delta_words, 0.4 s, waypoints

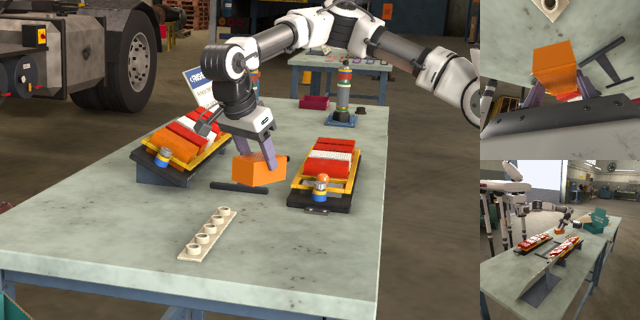R 52 323 1245, 34 87 34, -70 -1 71, 57. Base. Camera 427, 1 25 97, 100 -4 0

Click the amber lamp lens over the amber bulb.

R right 66 up 8 away 39 cw 26 close 10 B500500500
